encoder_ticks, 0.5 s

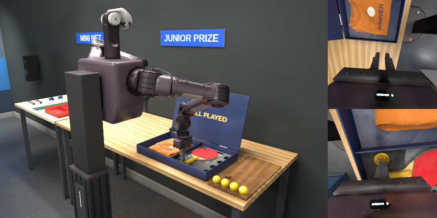R joints 77 40 -111 107 -64 -18 65, 377 -151 843, 0 0 -100, 100 0 0, 0. L joints 125 46 -125 125 -66 16 76, 400 170 1057, 0 -7 -100, -100 -1 0, 16. Torso joints 811. Base. Camera -671 -1018 1500, 69 67 -27, 69 -72 -1
2919,2501,787,3268,1315,1839,2787,0,3472,2568,627,3465,1300,2226,2909,16,811,0,0,2048

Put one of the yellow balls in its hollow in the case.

2971,2543,790,3328,1282,1865,2808,40,3473,2568,628,3466,1300,2226,2910,16,810,0,0,2048
